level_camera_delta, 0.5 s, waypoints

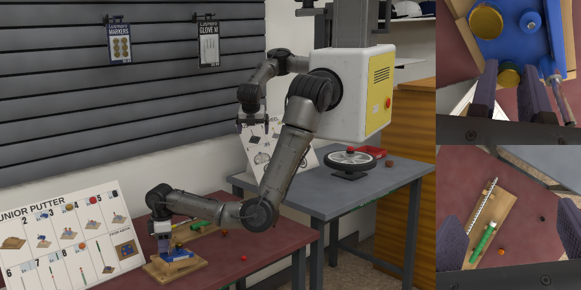R 123 402 1656, 10 88 46, 98 0 -21, 94. L -203 695 1281, 1 100 0, 16 0 -99, 24. Base. Camera 774, -1 27 96, 100 4 0

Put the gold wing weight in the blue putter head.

R500500500 L500502500500638500495 B500500500
